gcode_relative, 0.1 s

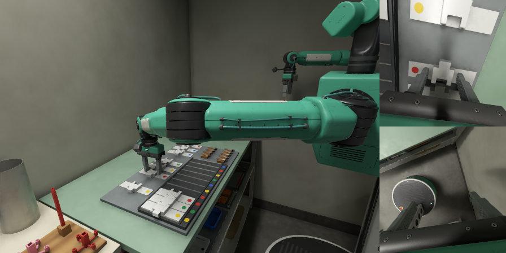R 361 -451 267, 0 0 -100, 0 -100 0, 110. L 681 386 36, 0 0 -100, 98 17 0, 57. Base. Camera 84 869 465, 59 -75 -30, -79 -61 -4

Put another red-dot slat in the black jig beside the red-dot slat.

T2 G91 G1 X-0.4 Y0.0 Z-0.9 A-0.2 B-0.1 C0.0 S57.1
